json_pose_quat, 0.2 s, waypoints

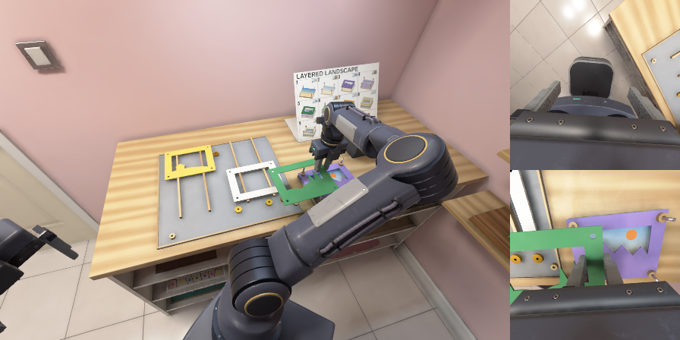R 23 -667 106, 1 0 -100, -72 -69 -1, 27. L 376 -12 292, 0 0 -100, 0 -100 0, 110. Base. Head -64 48. Camera 5 -74 692, 29 -61 -74, -90 -43 0
{"right": {"position": [0.023, -0.667, 0.106], "rotation": [0.004, -0.920, 0.393, -0.003], "gripper": 0.027}, "left": {"position": [0.376, -0.012, 0.292], "rotation": [0.001, -1.000, 0.000, 0.001], "gripper": 0.110}, "base": [0.000, 0.000, 0.000], "head": [-1.126, 0.833]}

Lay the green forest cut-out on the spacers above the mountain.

{"right": {"position": [-0.014, -0.685, 0.106], "rotation": [0.004, -0.921, 0.389, -0.002], "gripper": 0.000}, "left": {"position": [0.377, -0.012, 0.292], "rotation": [0.000, -1.000, 0.000, 0.001]}, "head": [-1.123, 0.834]}
